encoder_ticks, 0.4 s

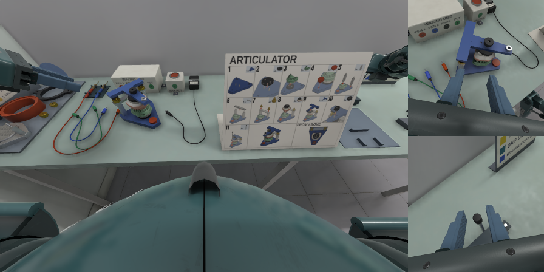R joints 95 65 -98 57 -112 41 34, 635 -647 126, 68 -39 -62, -50 -87 0, 32. L joints 114 94 -94 116 -69 65 -17, 430 350 206, 54 -46 -71, -64 -77 1, 37. Torso joints 322. Base. Head 0 52. Camera 104 0 402, 62 0 -79, 0 -100 0
3124,2785,930,2691,770,2512,2437,32,3344,3115,979,3366,1260,2792,1853,37,322,0,0,2048,2049,2640

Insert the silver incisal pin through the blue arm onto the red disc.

3111,2784,929,2689,766,2499,2445,32,3344,3115,979,3366,1260,2792,1853,37,322,0,0,2048,2049,2640
